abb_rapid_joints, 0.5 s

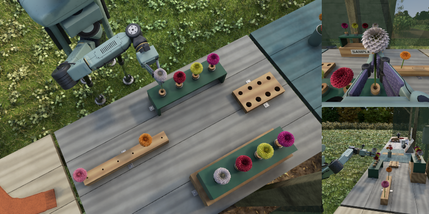R joints 52 114 -59 126 -135 95 83, 753 68 242, 97 -19 -14, -19 -98 0, 4. Torso joints 441. Base. Camera 1174 -209 1212, -31 19 -93, 63 78 -5
MoveAbsJ [52.2,114.4,-58.8,125.9,-134.6,95.4,82.7], vmax, fine, tool0;
g_MoveTo 3.9;
Set_torso [440.8];
Set_base [0.0,0.0,0.0];

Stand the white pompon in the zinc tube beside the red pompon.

MoveAbsJ [52.6,112.9,-61.2,128.7,-136.8,95.5,84.8], vmax, fine, tool0;
g_MoveTo 5.3;
Set_base [0.1,0.2,0.0];
